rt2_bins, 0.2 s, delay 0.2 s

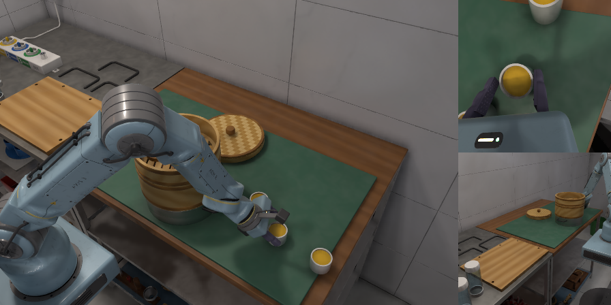R 431 -420 41, 27 -60 -75, -91 -41 -1, 63. Camera -89 -676 865, 59 44 -68, 58 -81 -3

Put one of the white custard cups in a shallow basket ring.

0 128 128 128 128 128 128 115
